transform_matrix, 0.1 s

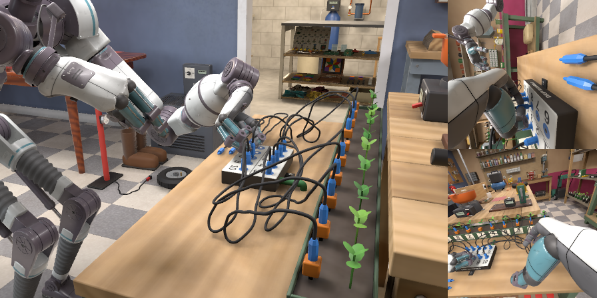R 702 -296 196, 17 62 -76, 97 -25 1, 50, tips 21 9 154, 21 106 155, 9 55 93. L 823 -9 62, 73 -38 -57, 42 91 -7, 0, tips 24 -43 133, 27 -69 136, 9 -56 78. Base. Camera 1084 -857 409, -35 86 -37, 93 37 0
right matrix: 0.186 0.968 0.170 0.702 0.739 -0.251 0.625 -0.296 0.647 0.010 -0.762 0.196; gripper: 0.050; thumb: 0.021 0.009 0.154; index: 0.021 0.106 0.155; middle: 0.009 0.055 0.093
left matrix: -0.543 0.419 0.728 0.823 0.192 0.906 -0.378 -0.009 -0.817 -0.065 -0.572 0.062; gripper: 0.000; thumb: 0.024 -0.043 0.133; index: 0.027 -0.069 0.136; middle: 0.009 -0.056 0.078
base: 0.000 0.000 0.000

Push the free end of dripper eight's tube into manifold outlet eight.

right matrix: 0.186 0.968 0.170 0.702 0.739 -0.251 0.624 -0.296 0.647 0.009 -0.762 0.196; thumb: 0.022 0.009 0.153; middle: 0.009 0.055 0.092
left matrix: -0.544 0.419 0.727 0.823 0.193 0.906 -0.378 -0.009 -0.817 -0.065 -0.573 0.060; thumb: 0.028 -0.064 0.122; index: 0.032 -0.049 0.123; middle: 0.009 -0.056 0.079
